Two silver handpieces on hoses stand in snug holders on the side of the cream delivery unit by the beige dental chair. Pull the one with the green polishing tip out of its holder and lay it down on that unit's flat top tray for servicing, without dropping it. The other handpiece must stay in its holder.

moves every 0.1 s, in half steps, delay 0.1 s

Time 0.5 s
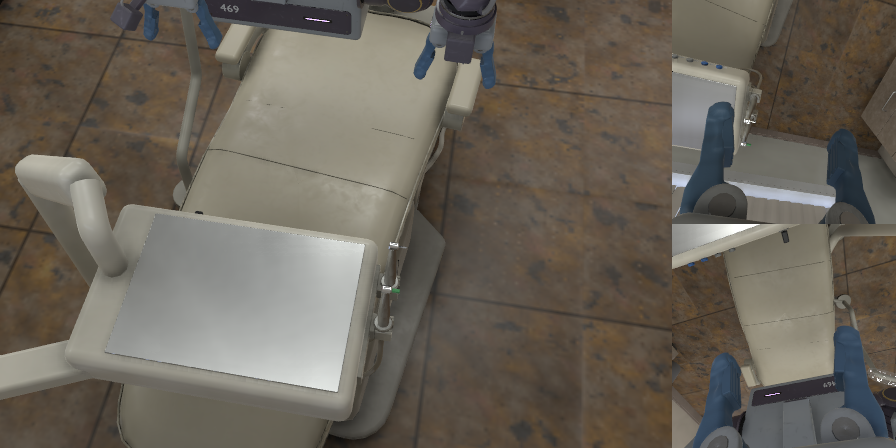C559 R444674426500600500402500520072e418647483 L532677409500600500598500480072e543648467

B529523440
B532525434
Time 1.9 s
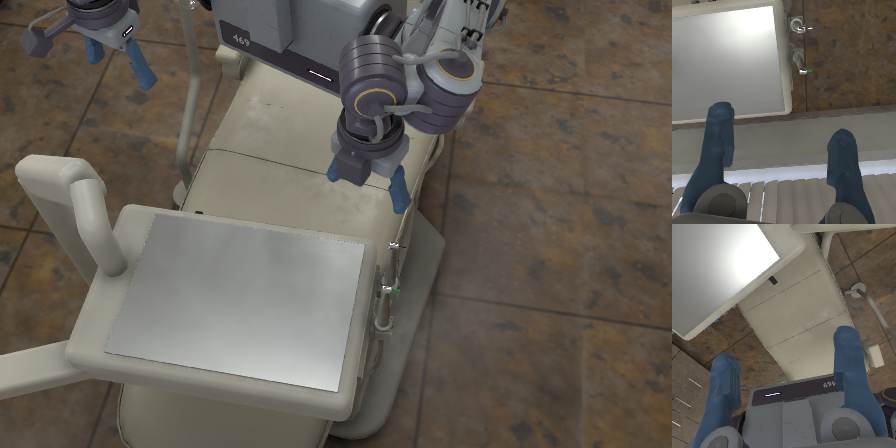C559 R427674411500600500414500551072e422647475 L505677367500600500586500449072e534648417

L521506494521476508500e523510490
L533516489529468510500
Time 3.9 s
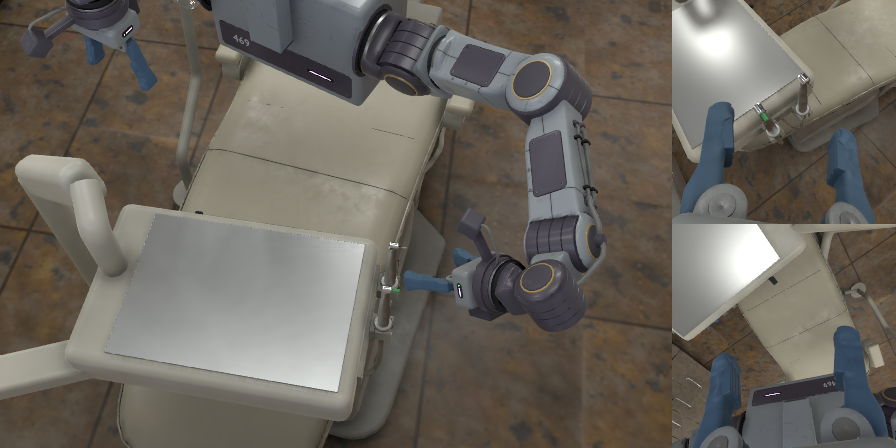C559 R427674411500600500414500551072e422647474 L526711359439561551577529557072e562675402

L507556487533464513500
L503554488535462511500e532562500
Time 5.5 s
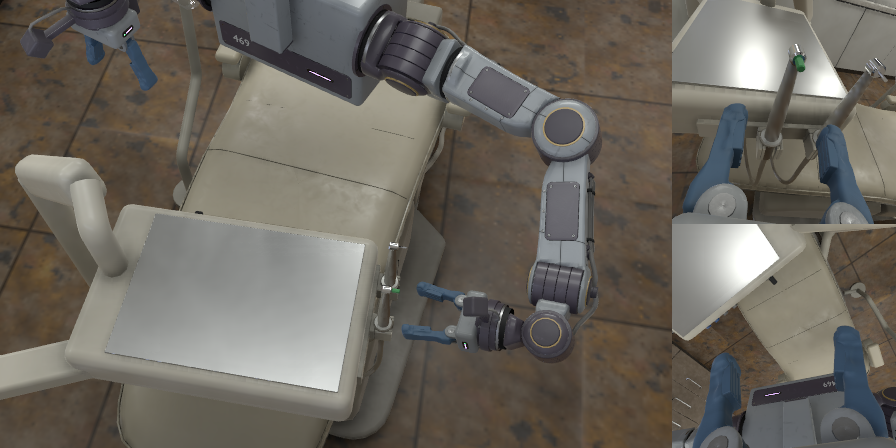C559 R427674411500600500414500551072e422648474 L520738358409526532534501594050e574699405

L453540514
L461526511
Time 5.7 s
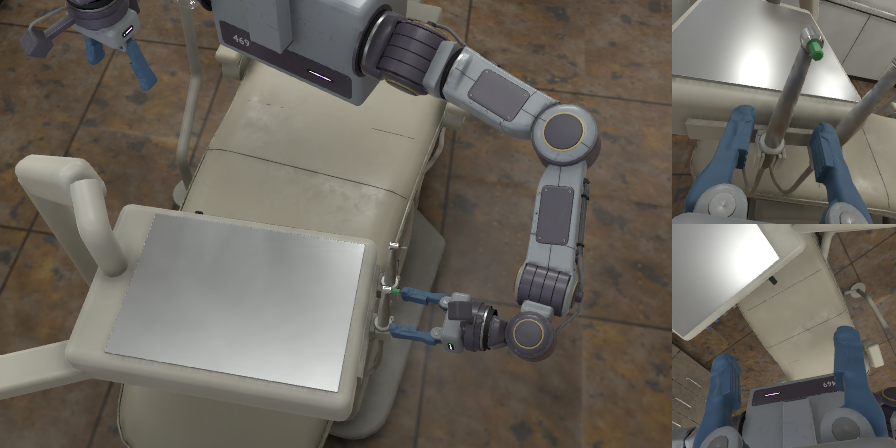C559 R427674411500600500414500551072e422648474 L516742359408525531532500595043e574701405

L471516508
L479510506
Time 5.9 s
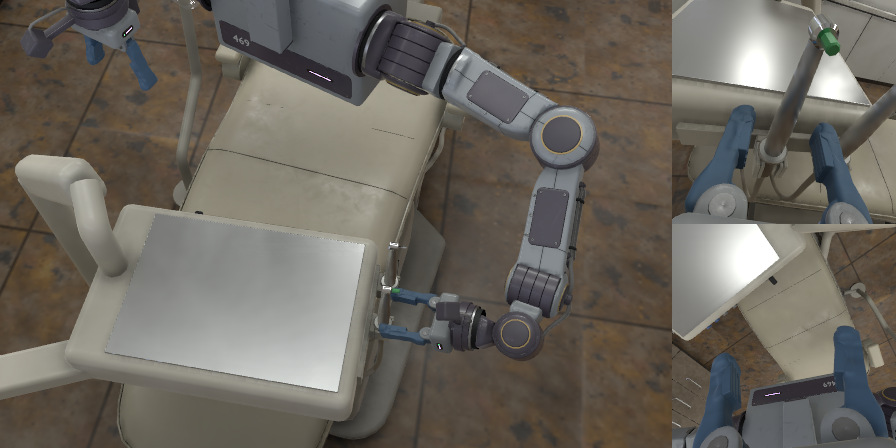C559 R427674411500600500414500551072e422648474 L513744360408525531532499595043e574702404

L488506503
L494502502
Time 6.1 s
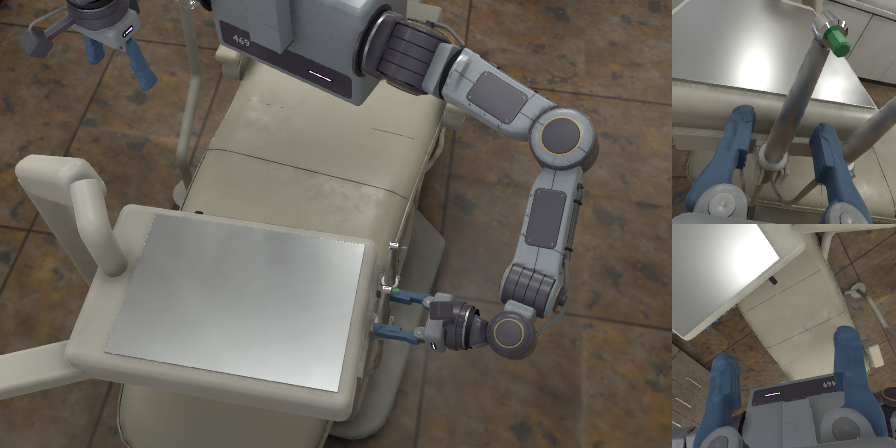C559 R427674411500600500414500551072e422648474 L511745361408525531531500595043e574702404

hold
L498500500500498500460
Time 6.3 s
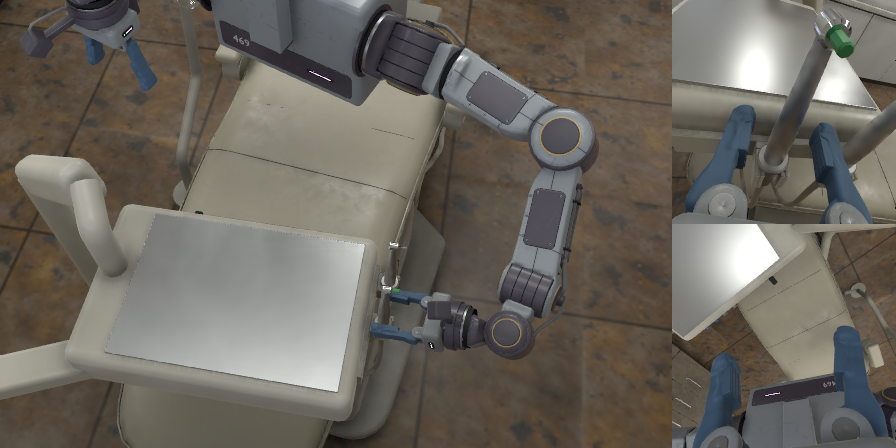C559 R427674411500600500414500551072e422648474 L511745361408525530531500595043e574702404

L500500500500500500460
L500500500500500502460
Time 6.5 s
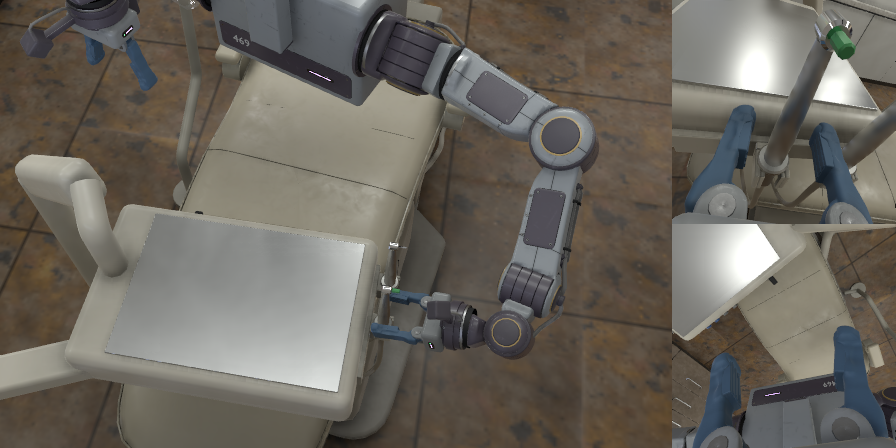C559 R427674411500600500414500551072e422648474 L510745361408525530531500595042e574702404

L500500500500500500461
hold
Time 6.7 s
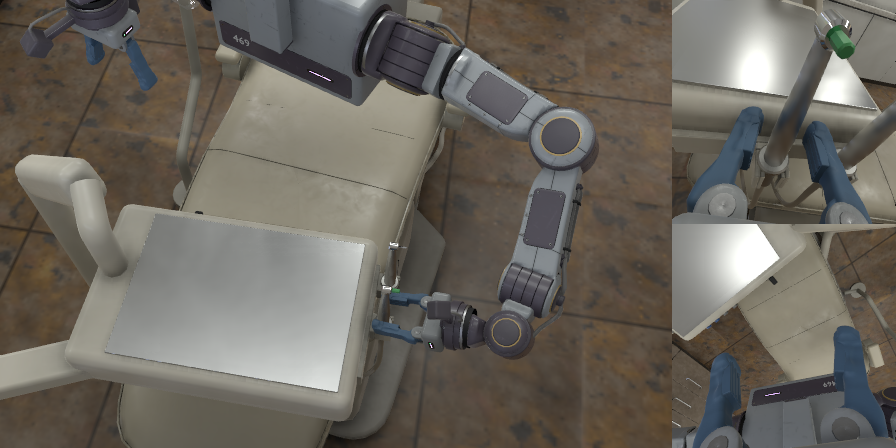C559 R427674411500600500414500551072e422648474 L511745361408525530531500595028e574702404

L500500500500500500500
hold
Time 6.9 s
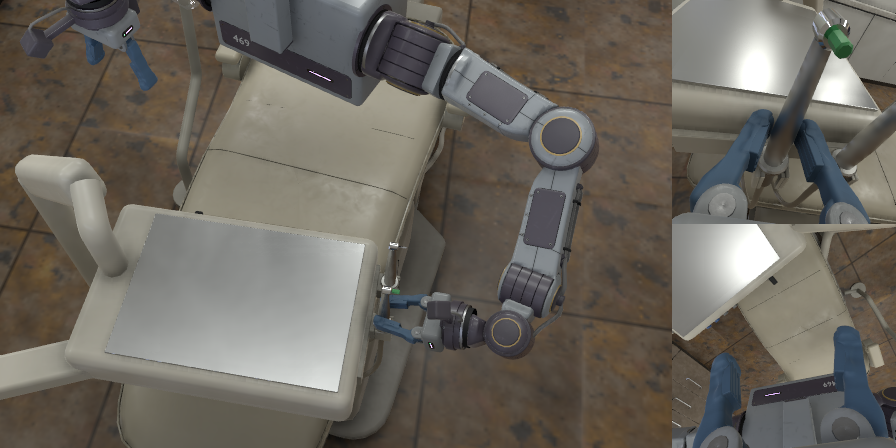C559 R427674411500600500414500551072e422648474 L510745361408525530531500595017e574702404

hold
hold
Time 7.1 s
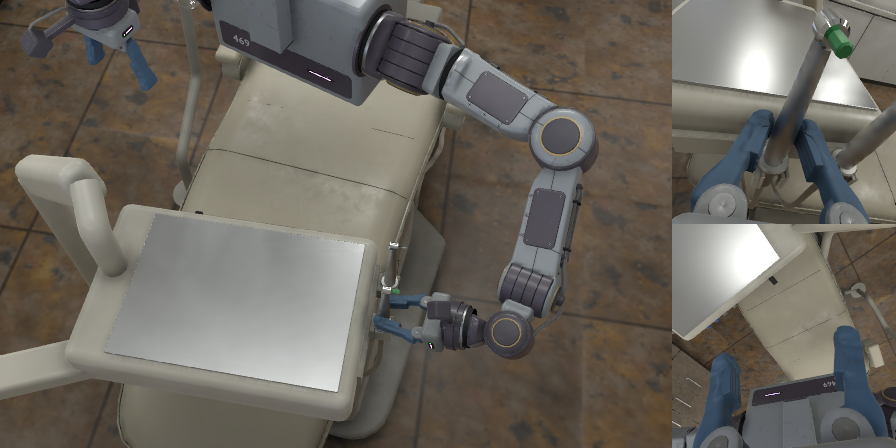C559 R427674411500600500414500551072e422648474 L510745361408525530531500595016e574702404

hold
hold
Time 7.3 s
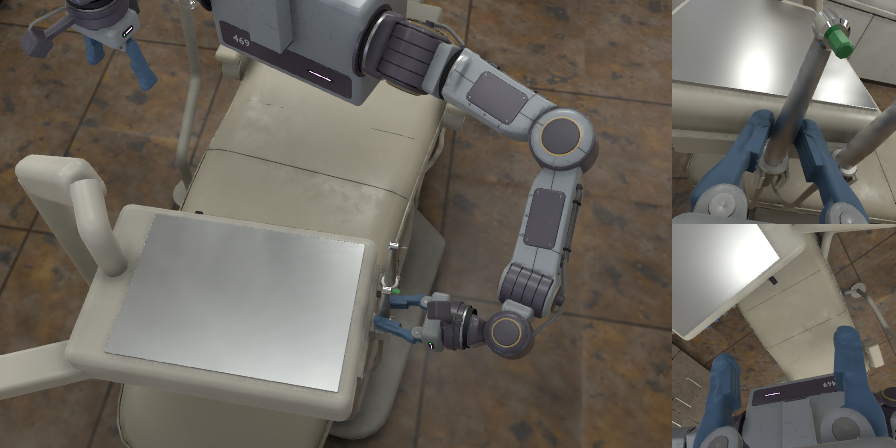C559 R427674411500600500414500551072e422648474 L510745361408525530531500595016e574702404

hold
L500486500
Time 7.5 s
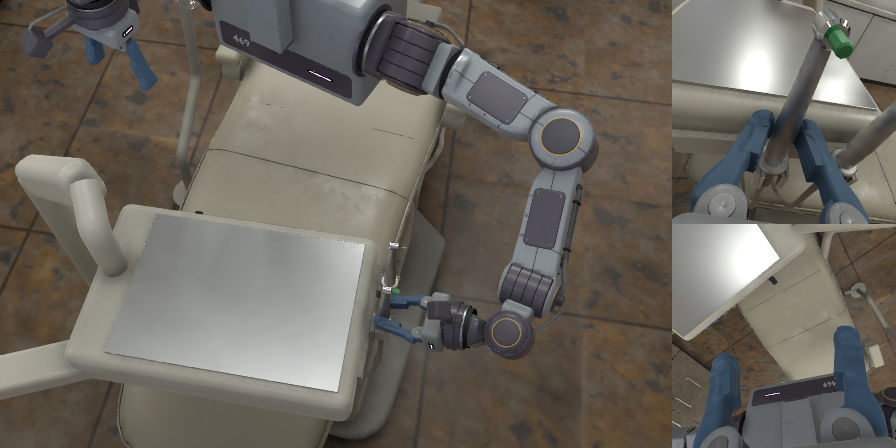C559 R427674411500600500414500551072e422648474 L510745361408525530531500595016e574702404

L500470500
L500446500
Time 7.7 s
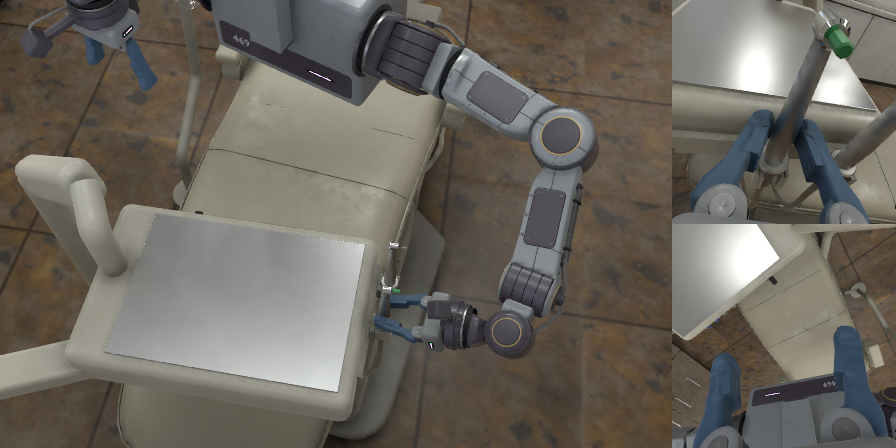C559 R427674411500600500414500551072e422648474 L510744361408525530531500595016e574702404

L500428500
L500418500e507464513
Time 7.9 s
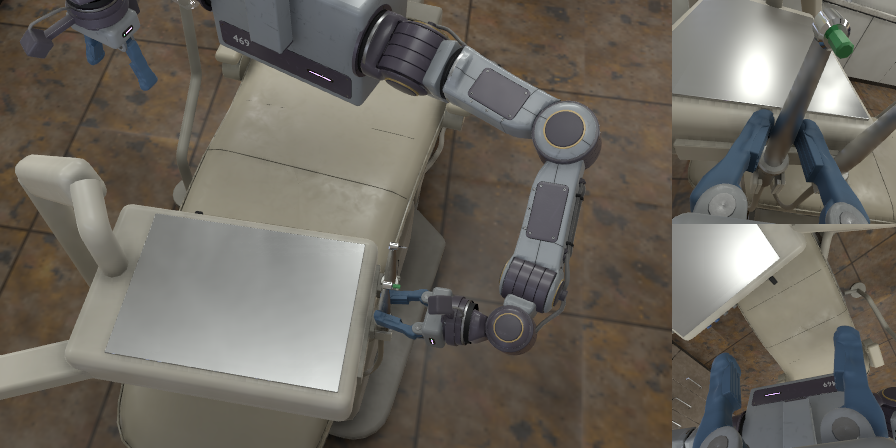C559 R427674411500600500414500551072e422648474 L510740360408525530531500595016e575701405

L500422500e501462510
L502444502e500472504
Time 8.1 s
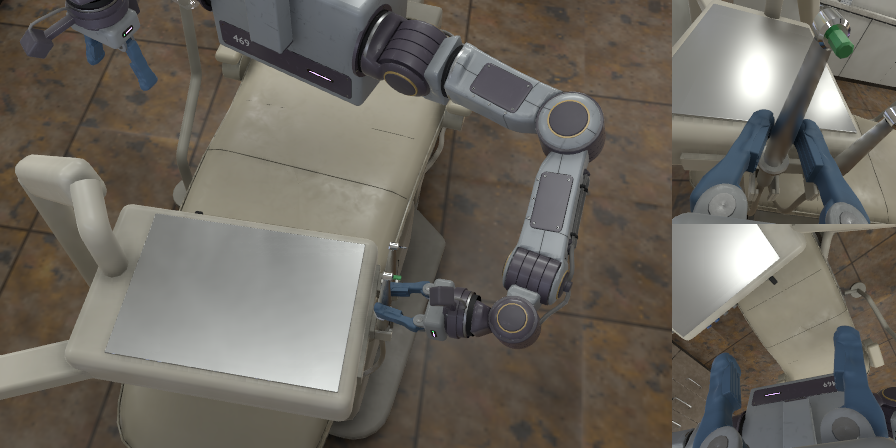C559 R427674411500600500414500551072e422647474 L510733360408525530531500595016e575698407

hold
hold
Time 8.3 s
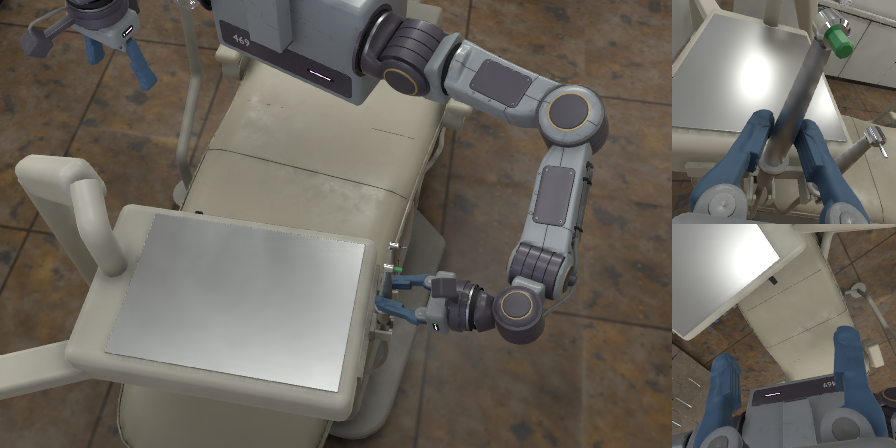C559 R427674411500600500414500551072e422647474 L511729360408526530531500595016e575695407

hold
hold
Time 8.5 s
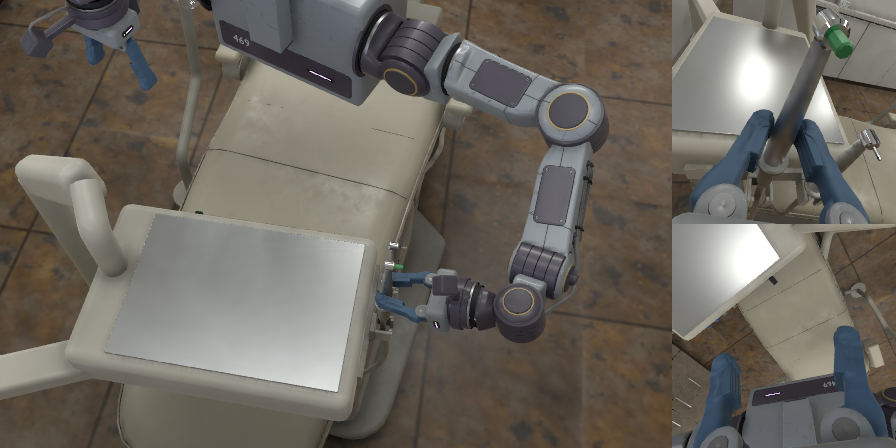C559 R427674411500600500414500551072e422647474 L511728361408525530531500595016e575694407

hold
L496488500493500485500
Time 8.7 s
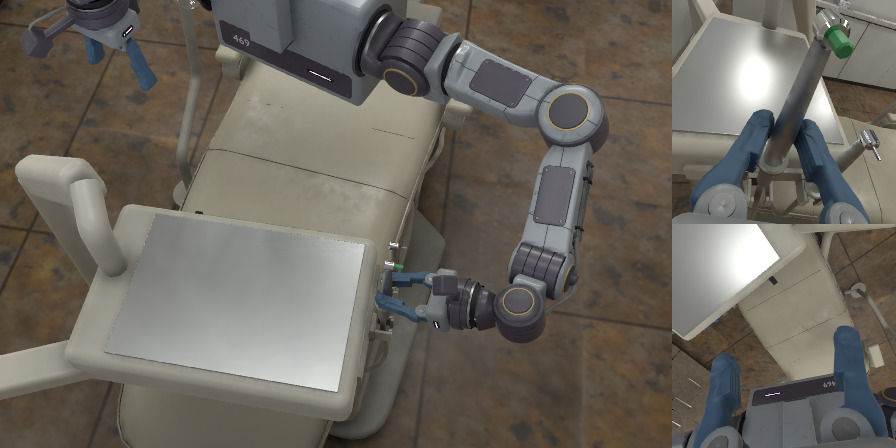C559 R427674411500600500414500551072e422647474 L511728361408525530531500595016e575694407

L492478501488500469500
L482470503483500459500e454386500
